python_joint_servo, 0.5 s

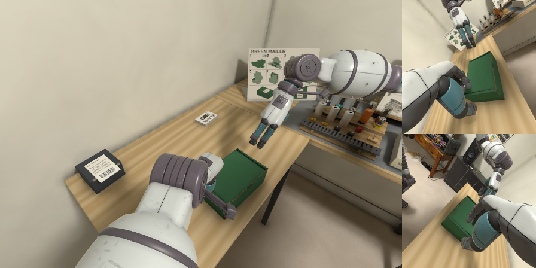R joints 59 64 -46 114 97 -65 -58, 583 -243 161, 18 3 -98, -3 100 3, 46, tips 22 24 153, 29 90 155, 6 91 155. L joints 75 47 -70 116 67 -50 -10, 615 29 129, 16 -6 -99, -31 95 -11, 46, tips 21 -25 153, 30 -90 154, 6 -92 154. Torso joints 513. Base. Camera 398 292 615, 51 -57 -64, -74 -67 0
right.servo_j([1.033, 1.121, -0.801, 1.998, 1.695, -1.132, -1.019])
right.gripper.move(0.046)
right.move_thumb(0.022, 0.024, 0.153)
right.move_index(0.029, 0.090, 0.155)
right.move_middle(0.006, 0.091, 0.155)
left.servo_j([1.303, 0.828, -1.226, 2.028, 1.170, -0.878, -0.173])
left.gripper.move(0.046)
left.move_thumb(0.021, -0.025, 0.153)
left.move_index(0.030, -0.090, 0.154)
left.move_middle(0.006, -0.092, 0.154)
torso.move(0.513)
base.move(0.000, 0.000, 0.000)

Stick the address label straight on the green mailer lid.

right.servo_j([1.129, 1.026, -0.846, 1.825, 1.716, -1.261, -0.886])
right.gripper.move(0.032)
right.move_thumb(0.022, 0.035, 0.152)
right.move_index(0.029, 0.081, 0.154)
right.move_middle(0.006, 0.083, 0.154)
left.servo_j([1.128, 0.873, -1.087, 2.034, 0.742, -0.724, 0.196])
left.gripper.move(0.031)
left.move_thumb(0.023, -0.036, 0.151)
left.move_index(0.030, -0.082, 0.154)
left.move_middle(0.006, -0.084, 0.153)
torso.move(0.512)
